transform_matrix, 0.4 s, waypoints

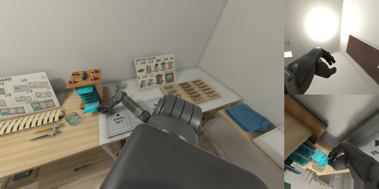R 522 -298 71, 75 66 -3, -1 -3 -100, 0, tips 15 40 124, 24 54 125, 6 51 125, -10 43 57, -21 40 52. L 437 533 204, 98 18 0, -3 15 -99, 13, tips 15 -33 124, 24 -61 126, 6 -61 125, -10 -40 66, -22 -39 60. Base. Head -63 46. Camera 26 -71 668, 32 -62 -72, -89 -45 0
right matrix: 0.664 -0.008 0.748 0.522 -0.748 -0.035 0.663 -0.298 0.021 -0.999 -0.029 0.071; gripper: 0.000; thumb: 0.015 0.040 0.124; index: 0.024 0.054 0.125; middle: 0.006 0.051 0.125; ring: -0.010 0.043 0.057; little: -0.021 0.040 0.052
left matrix: 0.182 -0.028 0.983 0.437 -0.971 0.153 0.184 0.533 -0.155 -0.988 0.001 0.204; gripper: 0.013; thumb: 0.015 -0.033 0.124; index: 0.024 -0.061 0.126; middle: 0.006 -0.061 0.125; ring: -0.010 -0.040 0.066; little: -0.022 -0.039 0.060
base: 0.000 0.000 0.000
head: -1.101 0.800

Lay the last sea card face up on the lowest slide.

right matrix: 0.657 -0.044 0.752 0.563 -0.744 -0.197 0.638 -0.342 0.120 -0.979 -0.162 0.054; thumb: 0.015 0.052 0.120; index: 0.023 0.049 0.123; middle: 0.006 0.045 0.122; ring: -0.010 0.042 0.056; little: -0.020 0.040 0.052
left matrix: 0.181 -0.029 0.983 0.437 -0.971 0.152 0.184 0.533 -0.155 -0.988 0.000 0.204; gripper: 0.014; thumb: 0.015 -0.032 0.124; index: 0.024 -0.062 0.126; little: -0.021 -0.039 0.060
